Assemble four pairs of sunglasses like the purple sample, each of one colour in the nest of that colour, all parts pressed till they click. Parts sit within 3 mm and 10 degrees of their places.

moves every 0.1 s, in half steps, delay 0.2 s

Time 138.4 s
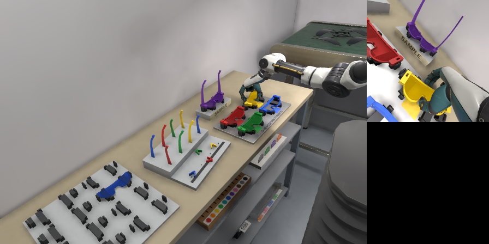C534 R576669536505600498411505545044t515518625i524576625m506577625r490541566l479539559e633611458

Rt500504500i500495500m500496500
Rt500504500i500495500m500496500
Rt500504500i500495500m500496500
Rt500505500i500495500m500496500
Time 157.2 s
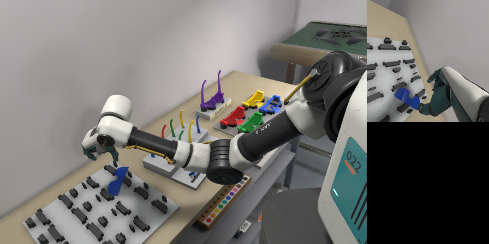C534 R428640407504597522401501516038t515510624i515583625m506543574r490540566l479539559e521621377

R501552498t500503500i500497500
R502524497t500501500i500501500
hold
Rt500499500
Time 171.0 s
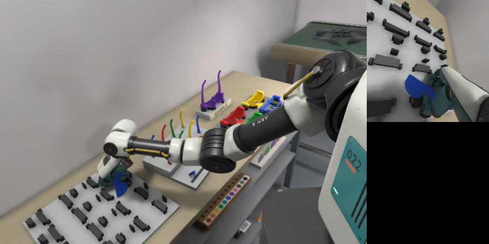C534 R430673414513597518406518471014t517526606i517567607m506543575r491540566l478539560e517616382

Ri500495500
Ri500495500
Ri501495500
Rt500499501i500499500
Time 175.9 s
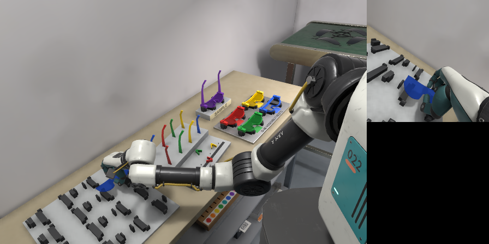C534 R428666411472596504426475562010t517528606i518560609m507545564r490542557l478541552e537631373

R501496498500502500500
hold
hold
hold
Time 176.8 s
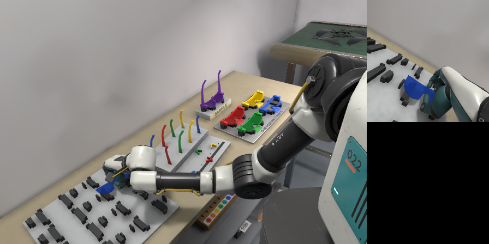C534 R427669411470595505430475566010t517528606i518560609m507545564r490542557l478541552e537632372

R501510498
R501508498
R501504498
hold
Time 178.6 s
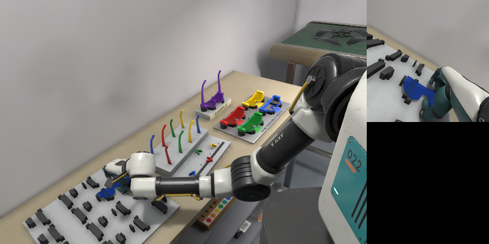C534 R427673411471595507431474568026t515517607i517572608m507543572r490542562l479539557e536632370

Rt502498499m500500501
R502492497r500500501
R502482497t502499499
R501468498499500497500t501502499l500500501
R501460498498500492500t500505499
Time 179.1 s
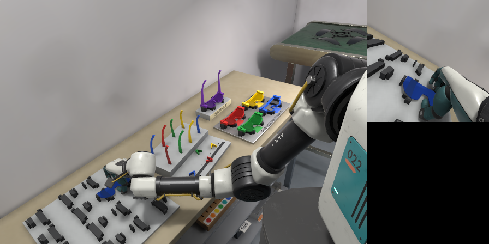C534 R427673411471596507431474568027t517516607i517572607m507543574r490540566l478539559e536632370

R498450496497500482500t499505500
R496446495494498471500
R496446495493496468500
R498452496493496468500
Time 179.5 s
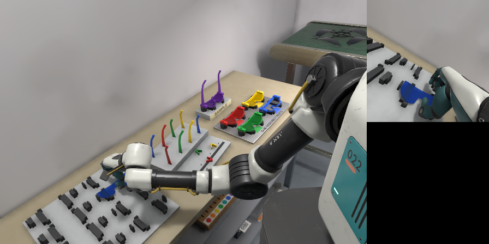C534 R428665411478597505430480568023t517520606i517572607m507543574r490540566l478539560e533630371

R499464497495498476500
R501480498
hold
hold
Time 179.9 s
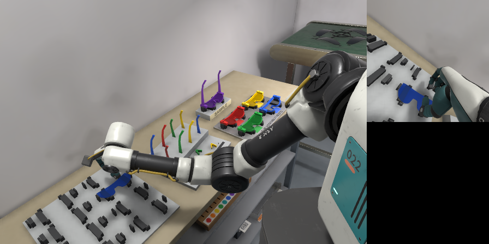C534 R427656410499600500426499567021t517522607i517572607m507543574r490540566l478539560e522624372

hold
hold
Ri500500501
Rt500498504i500503506m499500504
Rt502490513i501514515m499505523
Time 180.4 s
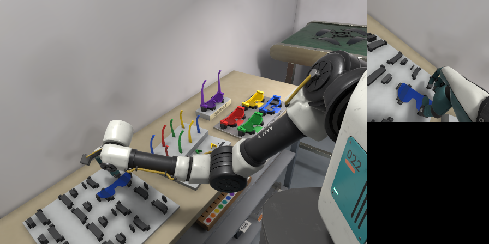C534 R427656410500600500426500567021t517522607i517572607m507543574r490540566l478539560e522624372

Rt502478517i503525516m498529544
Rt500472512i505526510m499552544
Rt499476504i505515503m500551527
Rt497487499i505507499m503535506
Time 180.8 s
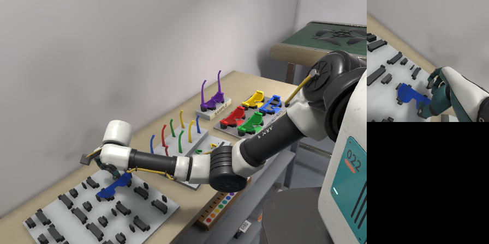C534 R427656410500600500426500567054t519506622i518593625m504557610r490540566l478539560e522624372

Ri503503499m502518500
hold
hold
R502498497t499514501i500492500m500488500
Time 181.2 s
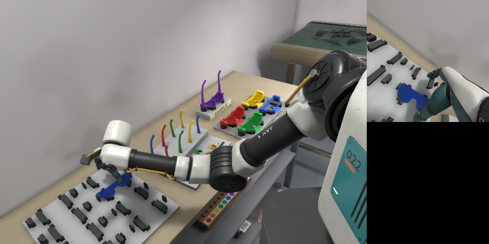C534 R427656410500600500426500567096t516488623i524602625m506604625r490540566l478539560e522624372

R502502497t499517501i500489500m500488500
R501504498i500490500m500488500
R501504498t500512500i500490499m500488500
R501504498t500514500i500489500m500488500
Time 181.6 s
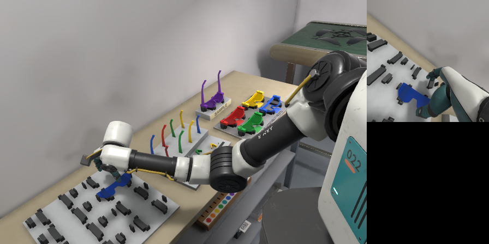C534 R427657410500600500426500567077t515502624i524593626m506595625r490540566l478539560e522624372

R504504498t500507500i500488500m500488500
R504504498t500505500i500494500m500490500
R501502498t500503500i500495500m500495500
R501504498i500496500m500496500
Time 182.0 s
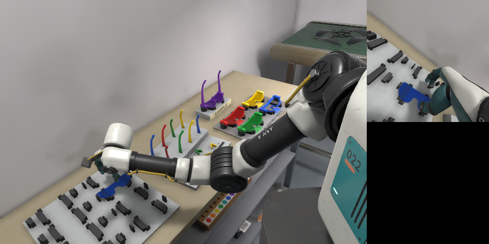C534 R428658410500600500426500567052t515514624i524581625m506581625r490540566l478539560e522624372

R501504498t500499500i500499500m500499500
R504504498t500504500i500498500m500496500r500500499l501500499
R503502499t500499500i500499500m500499500r499500500l501500500
R501504498t500505500i500497500m500498500r500500499l501500499
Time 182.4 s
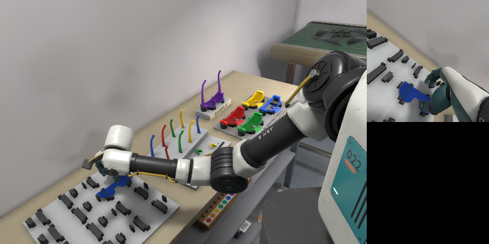C534 R427660410500600500426500567046t515516624i524577625m506576625r490540566l478539560e522624372

R501504498t500501500i500499500m500501500r500500501l500499500
R502504497t500501500
R502504497t500499500
R501504498
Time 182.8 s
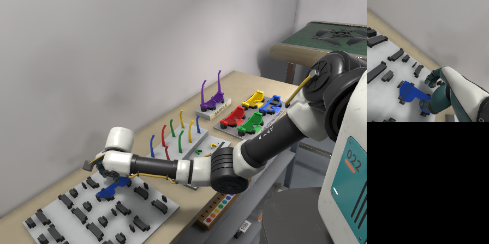C534 R427662410500600500426500567041t515519624i524575625m506575625r490540566l479539559e522624372

R503502499
R503500499
hold
hold
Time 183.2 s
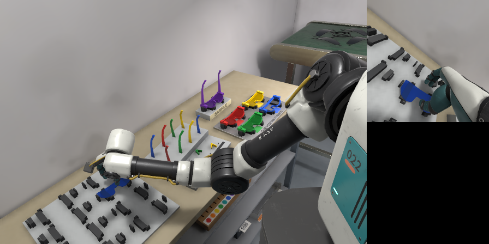C534 R427663410500600500426500567042t515518624i524575625m506576625r490540567l479539559e523625371

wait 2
R501512498
R501530498500498500500
R502536497
R502528497500500500500
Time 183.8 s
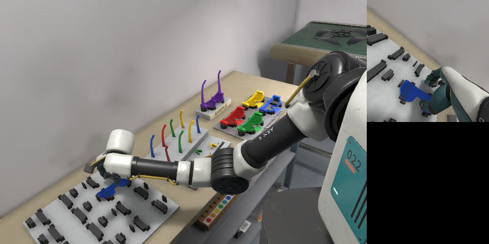C534 R427664411500600500426500567043t515518624i524575625m506576625r490540567l479539559e523625371

R502514497
R501502498
Ri500501500
hold
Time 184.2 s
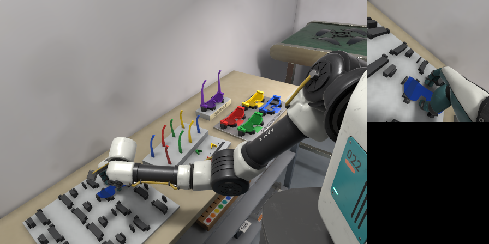C534 R427670410500600500426500567043t515518624i524575625m506575625r490540567l479539559e523625370

hold
R502500497
R502498497m500501500
hold
Rt501500500
Ri501501500
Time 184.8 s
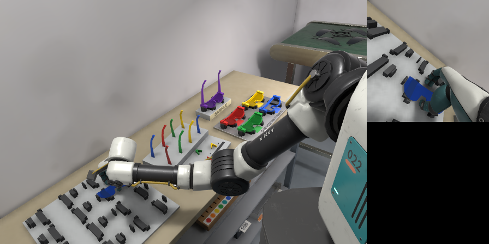C534 R427670410500600500426500567043t514518624i523575625m506576625r490540567l479539559e523625370

hold
Rt501505500i500496500m500495500
hold
Ri500495500m500495500
R503498499t500505500i500495500m500495500
Rt500505500i500495500m500495500
Rt500505500i500495500m500495500
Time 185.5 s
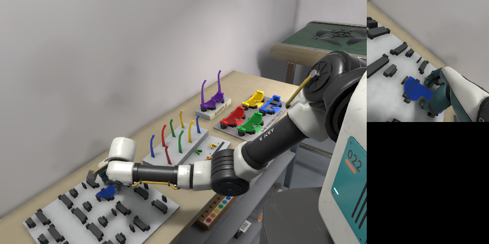C534 R427670410500600500425500567037t515520624i524572625m506571625r490540567l479539559e523625370

Rt500506500i500495500m500495500
Rt500507500i500495500m500495500
Rt500508499i500495500m500495500
Rt501509499i500495500m500495500
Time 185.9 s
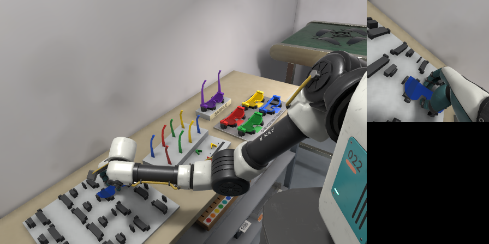C534 R427670410500600500425500567030t515521625i524566625m506565625r490540567l479539559e523625370

Rt501509499i500495500m500497500
Rt500504500i500499500m500501500
Rt501506499i499498499m500498499r500500499l500501500
Rt501510497i499497498m500496498r500500497l501501498
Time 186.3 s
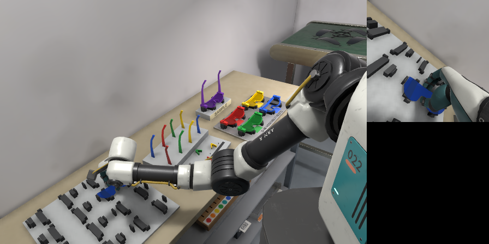C534 R427670410500600500425500567021t515525625i524561626m506561626r490540567l479539559e523625370

R501496498
R501480498t501510498i499495499m500495499r500500497l501500497
R501456498r500500497
R503424499m500494498r500500497l500500498
R503400499t500509498r500500497l500500498
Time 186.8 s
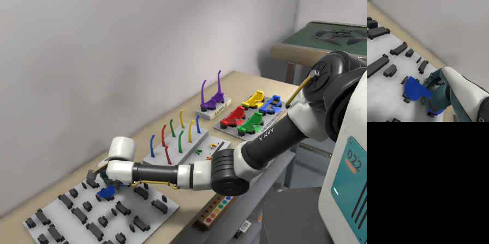C534 R427669410500600500426500567019t515527624i524561625m506561626r490540564l479540557e523625370

R501384498
R502376501500498500500m499495498r500501497l500501498
R507374511500492500500
R515380525498482499500
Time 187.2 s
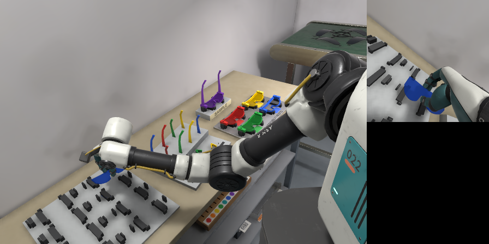C534 R427650410500600500426500567019t515526625i523560626m507560626r490540560l479539555e521623373

R529400550498466499500i500496499r500501499l500501499
R539422572501452498500
R548450584501446498500
R547474581500444500500
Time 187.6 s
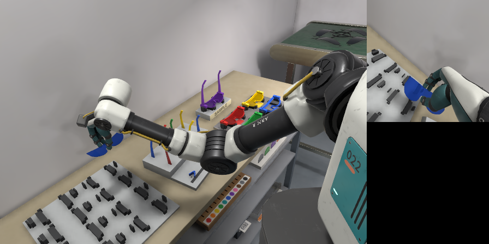C534 R430626416500600500417500556019t515526625i523560626m506560626r490541558l478541553e519616385

R540488566497452501500
R530492548497466501500
R517496526499482502500
hold
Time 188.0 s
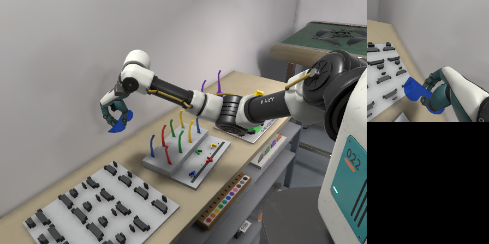C534 R440619434501600501402501520019t515526625i524560626m506560626r490541558l478541552e533604410

hold
R499498497500500500500
hold
hold
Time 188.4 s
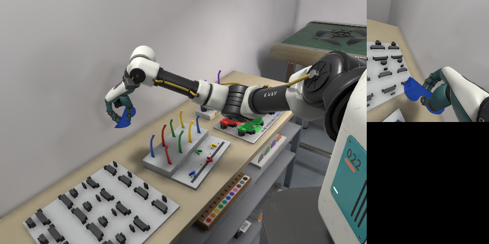C534 R441619437500600500401500512019t515526625i524560626m506560626r490541558l478541552e537601414

hold
B498498496
B495494489
B492489482
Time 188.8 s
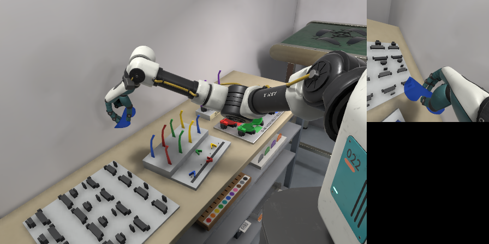C534 R441620437500600500401500512019t515526625i524560626m506560626r490541558l478541552e537601414

R508496502 B488484475
B484481468
B481478462
B479474456
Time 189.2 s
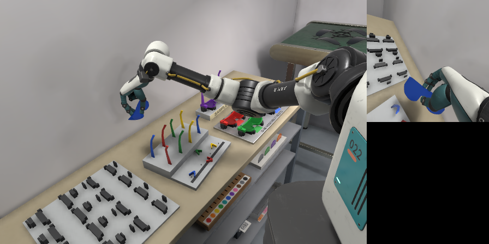C534 R454620450500600500402500518019t515526625i524560626m506560626r490541558l478541552e547601420

B477472452
B475471449
B474469447
B474468445
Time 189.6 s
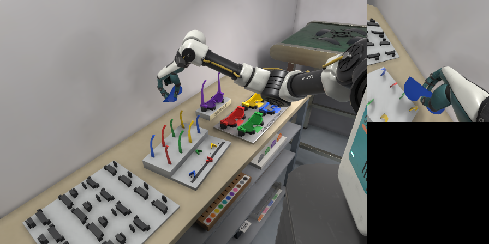C534 R486620476500600500405500531019t515526625i524560626m506560626r490541558l478541552e571601433

B473468445
B473469446
B474470448
B476471450
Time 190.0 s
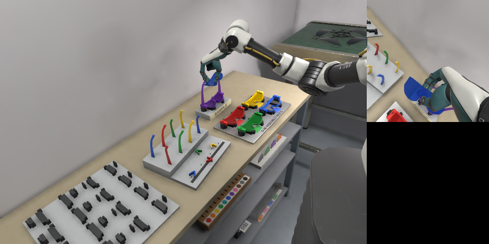C534 R528620501500600500412500547019t515526625i524560626m506560626r490541558l478541552e605601443

B478474454
B481477459
R498496496 B483480465
B487484472
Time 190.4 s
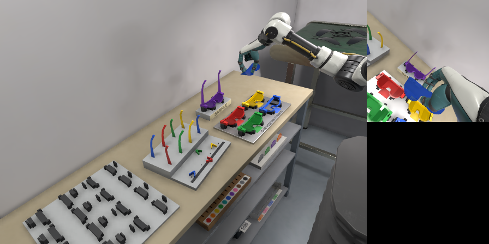C534 R569620516500600500420500559019t515526625i524560626m506560626r490541558l478541552e637601448

B490487479
B494491486
B497496494
hold
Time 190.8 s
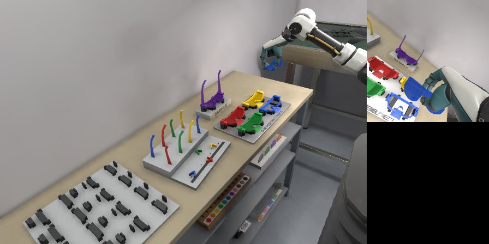C534 R591619521500600500424500566019t515526625i524560626m506560626r490541558l478541552e656601449

hold
hold
hold
hold
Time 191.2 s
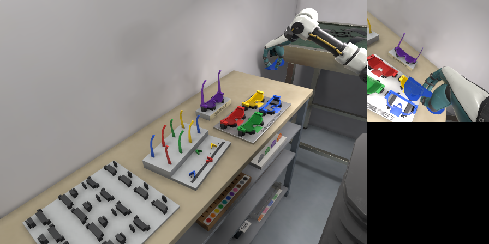C534 R592619522500600500425500566019t515526625i524560626m506560626r490541558l478541552e658601449

hold
hold
hold
R499518495
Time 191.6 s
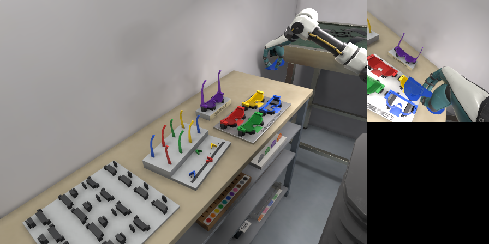C534 R593620522500600500425500566019t515526625i524560626m506560626r490541558l478541552e658601449

R501546494
R501572494501498503500
R502588492
R502594489
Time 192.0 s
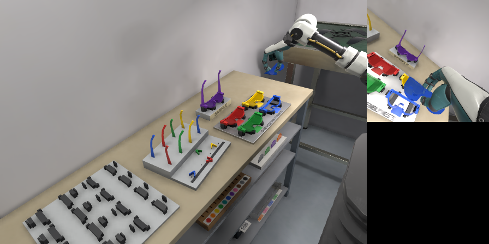C534 R593626521500600500425500566019t515526625i524560626m506560626r490541558l478541552e659603447

R499588490502500501500
R500570493
R501548494502498501500
R500522496
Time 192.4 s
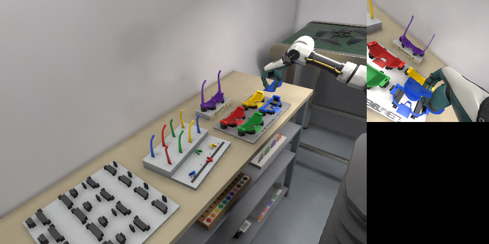C534 R593647520499600500424499565019t515526625i524560626m506560626r490541558l478541552e660610442

hold
hold
hold
hold
hold
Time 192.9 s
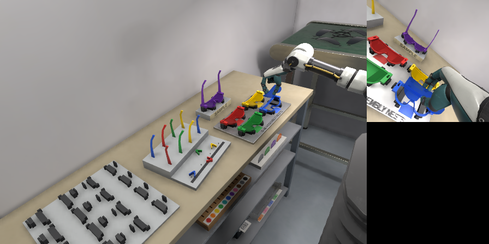C534 R593651520498600501424498565019t515526625i524560626m506560626r490541558l478541552e659612440

hold
R500518496
R500538496
R500548496500502500500
R499544497
R499536497
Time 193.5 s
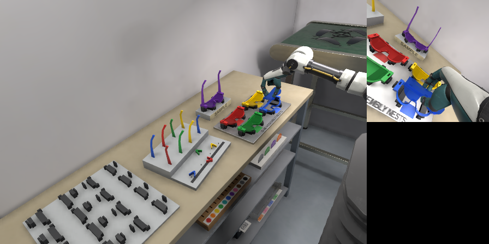C534 R593656520498600501424498565019t515526625i524560626m506560626r490541558l478541552e658614439

R499522497
R499510497
hold
hold
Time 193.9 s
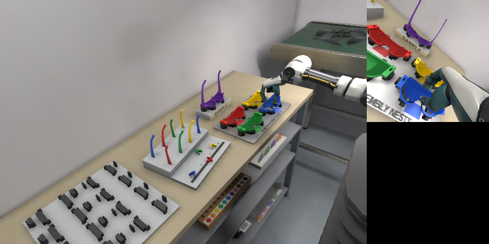C534 R593664520498600501424498565019t515526625i524560626m506560626r490541558l478541552e656616437

hold
hold
Rt500505499i500497499m500498499
Rt500501500i500499500m500499500
Rt500498500i500502500m500502500
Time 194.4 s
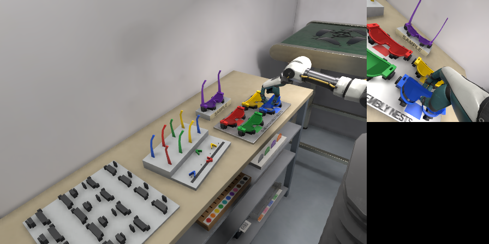C534 R593665520498600501424498565019t515526625i524560626m506560626r490541558l478541552e655616437

Rt500496500i500505500m500504500
Rt500490499i500514499m500513499r500500502l500500502
Rt501487499i500515499m500515499
Rt501494500i499510500m500511500r500499506l501497503
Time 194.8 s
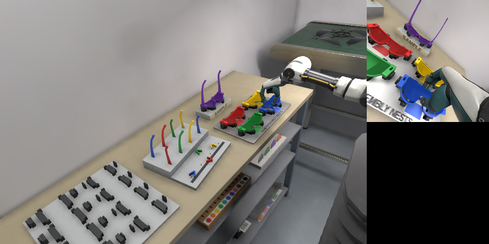C534 R593665520498600501424498565025t514523625i524564626m506563626r490541558l478541552e655616437

Rt501500500m500504500l501498503
Rt500504500r500499505l500500503
Rl500500503
R503496495
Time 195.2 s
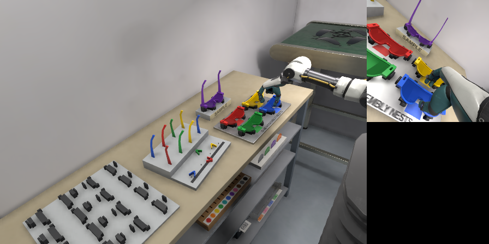C534 R593665520498600501424498565046t515516624i523576626m506576625r490540564l479539556e655616437

R508494491
R514494485l500500501
R518496481499500497500
R521496480
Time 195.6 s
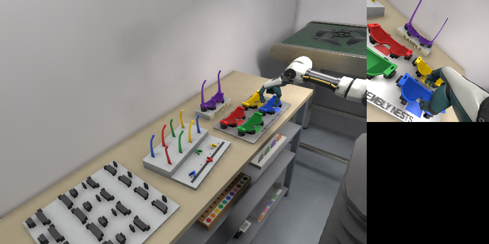C534 R594665519498600501424498565043t515518624i523576626m506576625r490540566l479539559e657616436

R521496480
R517498482498500499500
hold
hold
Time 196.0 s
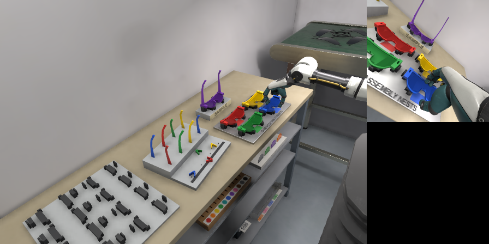C534 R598665515500600501424499565043t515518624i523576626m506576625r490540566l478539559e664616435

hold
hold
hold
R499506497500502500500
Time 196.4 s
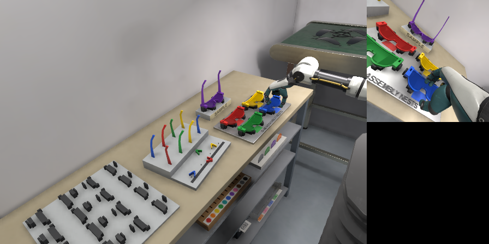C534 R599665514500600500424500565043t515518624i523576626m506576625r490540566l478539559e666615435

R499516497
R499520497
R500522496
R503532495i501501500
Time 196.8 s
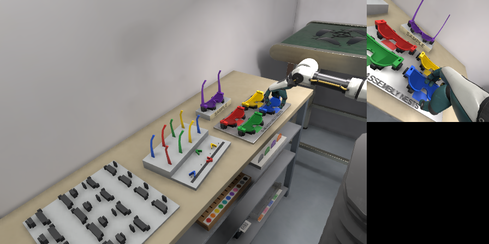C534 R599666515499600500425499566042t515518624i523575625m506575625r490540566l478539559e665616434

R506540494
R504540493i501503501m500503501
R505538491m500504502
Ri501504502
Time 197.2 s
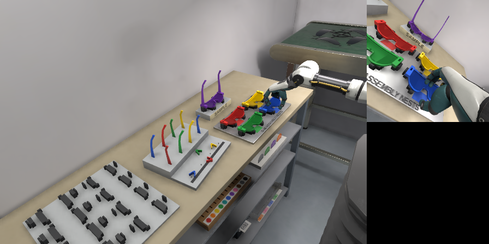C534 R598667515497600503425496566040t515518624i523573624m506573624r490540566l478539559e664617434

Ri501505502m500505503
Rm500506503
Ri502507502
R507534492t500506500i501499502m500498502
R505512491t500502500i501503501m500502501
R504484493t500506499i500500501m500499500r500500499l501500499
R501454494t500507499i500497499m500496499r500500497l501500497
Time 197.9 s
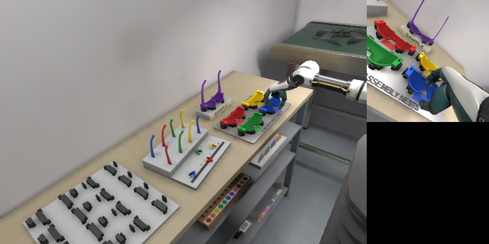C534 R598667515497600503425496566038t515520624i523573625m506573625r490540566l478539559e664617434

R500426496499496497500
R510432480501480498500i500497500m500497500r500500497l500500497
R520456466499462497500t500500501i500498501m500497501r500500503l500500503
R530478457498448499500t500501501i500497501m500497501
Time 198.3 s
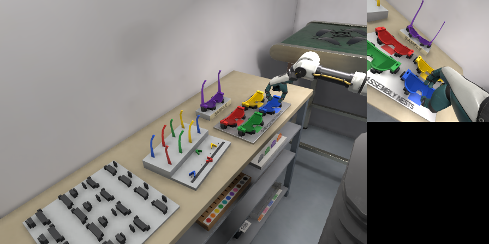C534 R599657514499600501423499564028t515527623i523571624m506570624r491540563l479539557e669613436

R532490454499438502500i500496500m500496501
R533496452499436502500t500499500m500499500
R533498452500436500500t500504499i500497499m500498499r499500499l500500499
R534496450498436499500t500501500i500497500m500498500r499500500l500499500
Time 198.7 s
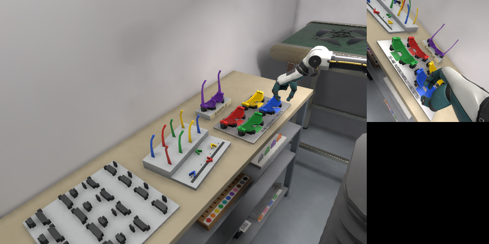C534 R606654505500600501404500528024t515528624i523567625m506566625r491540566l479539560e682599441

R532496449498436499500t500503500i500499500m500498500r500500499l500500499
R534496450499434502500t500505499i500498500m500497499r500500497l500500498
R533498452499436502500t500499500i500501500m500501500r500501500l501500500
R536496451498434499500i500499500m500500501l500500501
